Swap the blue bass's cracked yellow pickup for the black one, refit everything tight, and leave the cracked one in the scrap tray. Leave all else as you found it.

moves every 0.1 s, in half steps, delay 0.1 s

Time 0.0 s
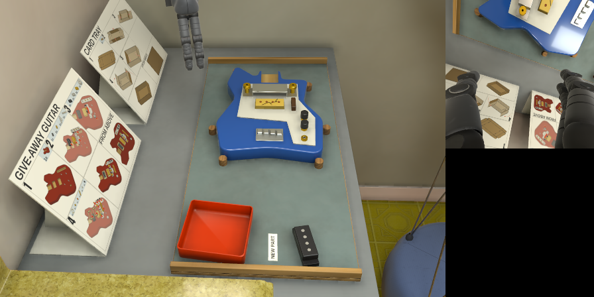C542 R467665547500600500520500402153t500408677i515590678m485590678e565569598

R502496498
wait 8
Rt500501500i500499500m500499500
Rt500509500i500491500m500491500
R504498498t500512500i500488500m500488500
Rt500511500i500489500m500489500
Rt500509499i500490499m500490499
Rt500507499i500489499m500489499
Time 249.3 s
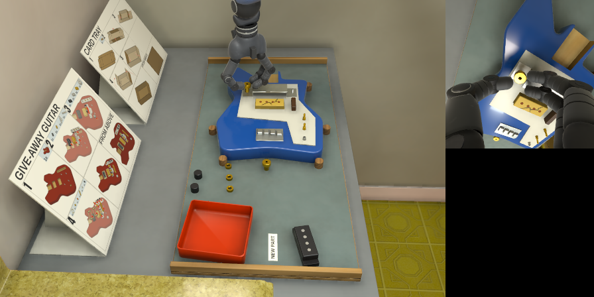C542 R507706553500600500598500519021t500477659i515521660m485520660e613591558

R496496498500600500500e488530507
R494496498502602498500
R494498498502600498500
R496498500502600500500
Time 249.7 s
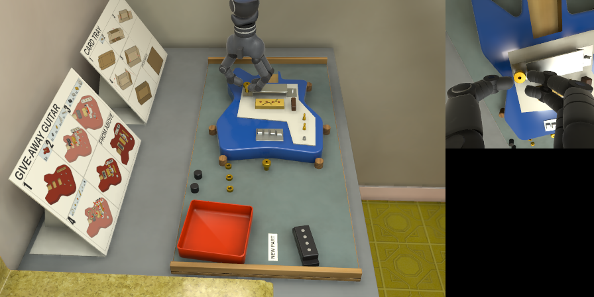C542 R505706553500600500584500446021t500477659i515521660m485521660e612596560

R498496502500586500500t500506500i500495500m500495500e494522506
R500496500500552500500
R498496498500524500500i500495500m500495500e492498494
R500498496t500499500i500499500m500495500
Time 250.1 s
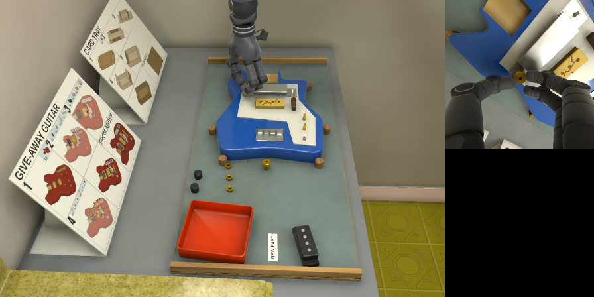C542 R505706554500600500553500415014t500481659i515518661m485516660e612598561

Rt500499499i500500499m500495500
Ri500500499m500495500
Rm500495500
R502496498502496500500m500495500
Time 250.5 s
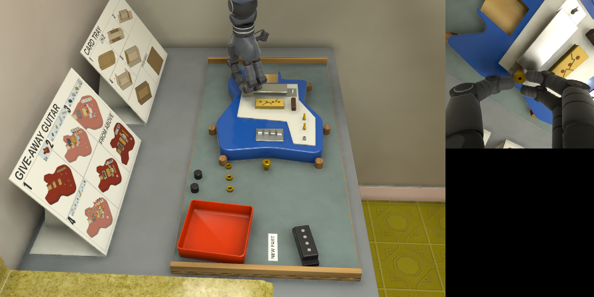C542 R505706554500600500553500415012t500480659i515518660m485510660e612598561

R502496496502486500500t500502500i500499500m500500499
R502496496500464500500t500505498i500497499m500499498
R504496496498432500500t500501500i500495500m500498500
R506496494500410500500t500502499i500499499m500499500e497482490
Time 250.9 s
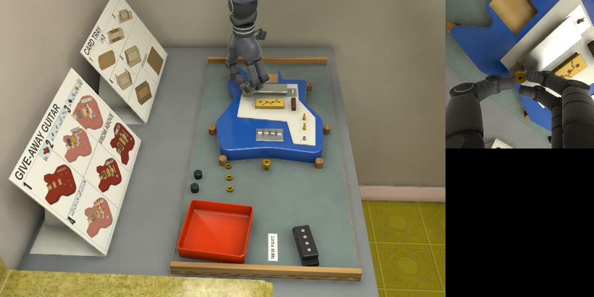C542 R505706554500600500580500441010t500481659i515518661m485508659e612596560

R508496494500402502500t500504498i500497498m500498500
R508496494500400502500t500507497i500496497m500497498
R508498498500400500500i500495497e497476486
R508496498500400500500i500494497m500497498e495472482
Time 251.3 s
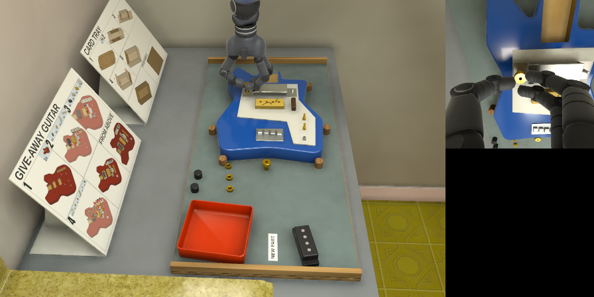C542 R506706553500600500600500503008t500482659i515519660m485506658e613590557

R508496498498402500500e497476484
R510496503500400500500t500506497i500493497m500498500
R508496502500398500500
R508496504500400500500
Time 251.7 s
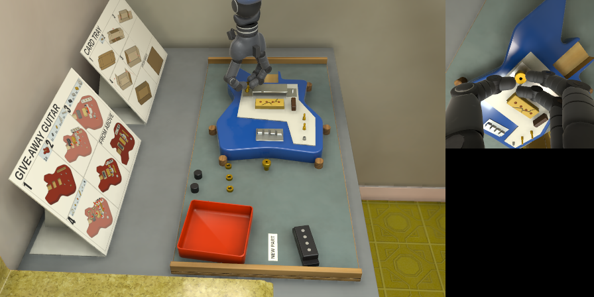C542 R508706554500600500564500577007t500482659i515519660m485503658e613583554

R506496504500406500500t500505498i500494498
R504496504500430502500t500502499i500498499
R502498502500458500500t500499500i500501500m500501500e498512506
R502498500500490500500t500498500i500502500m500503500e494514506
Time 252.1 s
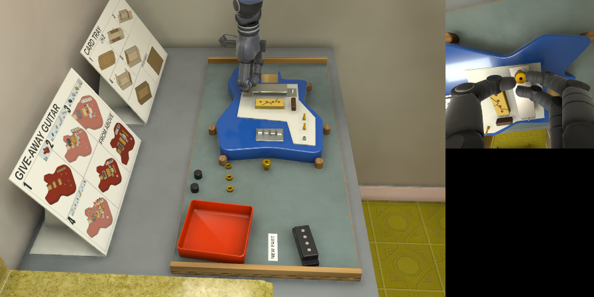C542 R508705555500600500525500597007t500482659i515519661m485503658e613580552

R500498498500518500500t500496500i500504500m500504500e494510502
R498494494500554500500t500495500i500505500m500505500
R498496492500584500500m500514501
R498498492502596500500t500499500i500500499m500513502
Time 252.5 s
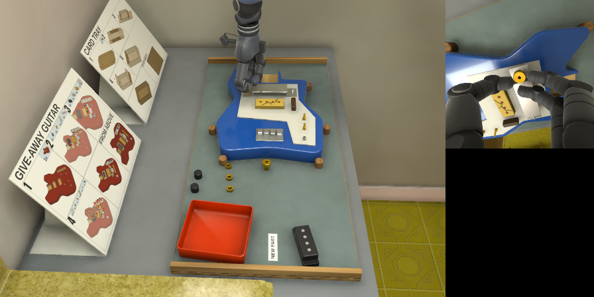C542 R508705554500600500558500582018t500477659i515523661m485510658e614583555

R498498492502598498500i500498500m500511502e491534514
R494496492500598500500e491530512
R494496494500598500500
R496498496502598500500i500499500
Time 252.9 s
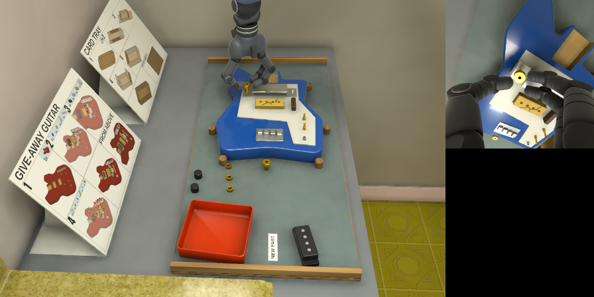C542 R507706553500600500598500521022t500477659i515522660m485520660e613589558

R496498498502600498500
R494498498500598500500e490530507
R494496498500600500500
R496496500500600500500
